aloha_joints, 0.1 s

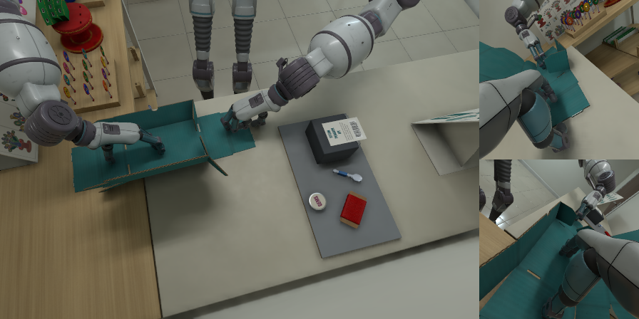R joints 75 46 -85 76 116 -63 -98, 685 -220 841, 12 7 -99, -35 94 2, 119, tips 23 -13 151, 29 123 155, 6 130 154. L joints 41 46 -51 107 69 -49 -32, 568 101 827, 9 -9 -99, -33 94 -12, 33, tips 23 -22 137, 23 -95 139, 9 -54 93. Torso joints 546. Base. Camera 1036 75 1633, -40 2 -92, -4 100 4
[0.708, 0.810, -0.898, 1.867, 1.213, -0.856, -0.562, 0.27, 0.023, -0.022, 0.137, 0.023, -0.095, 0.139, 0.009, -0.054, 0.093, 1.318, 0.794, -1.478, 1.323, 2.030, -1.103, -1.702, 1.00, 0.023, -0.013, 0.151, 0.029, 0.123, 0.155, 0.006, 0.130, 0.154, 0.546, 0.000, 0.000, 0.000]

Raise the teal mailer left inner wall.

[0.709, 0.800, -0.898, 1.852, 1.221, -0.847, -0.578, 0.30, 0.025, -0.019, 0.139, 0.023, -0.095, 0.140, 0.009, -0.054, 0.093, 1.313, 0.790, -1.480, 1.314, 2.025, -1.097, -1.708, 0.87, 0.026, -0.008, 0.152, 0.031, 0.112, 0.157, 0.006, 0.130, 0.154, 0.545, 0.000, 0.000, 0.000]
